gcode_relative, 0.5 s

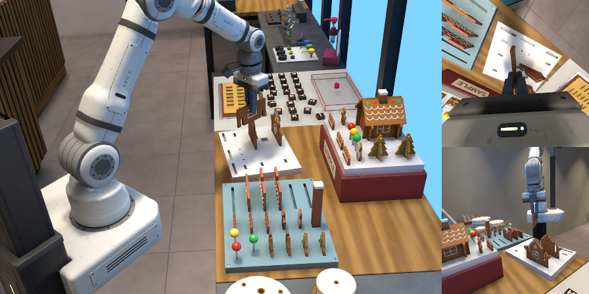R 612 -65 184, -1 0 -100, 19 98 0, 6. Base. Camera -428 -853 874, 63 56 -54, 64 -77 -6

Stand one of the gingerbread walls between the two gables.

G91 G1 X87.7 Y36.5 Z3.0 A0.0 B0.2 C-19.6 S0.0
